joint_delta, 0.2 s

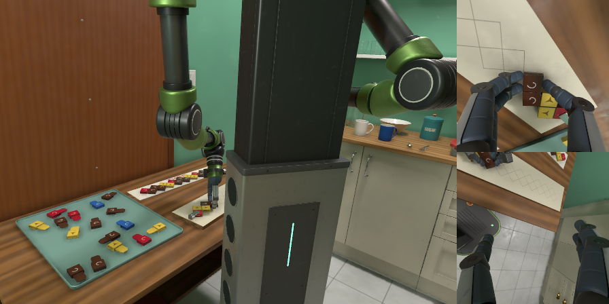R joints -8 -56 141 19 -85 30, 202 -179 244, 56 0 -83, 72 -49 48, 126, tips 0 -75 146, 12 74 147, -12 74 147. L joints -32 0 73 16 -109 24, 307 45 33, 0 0 -100, -99 15 0, 30, tips 0 23 145, 12 -23 147, -12 -23 147. Torso joints 827. Base. Camera -675 320 570, 90 -30 -31, -30 -95 5

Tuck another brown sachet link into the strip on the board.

Ri500500500m500500500 L500500499500500500509t500504500i500496500m500495500 B500500500
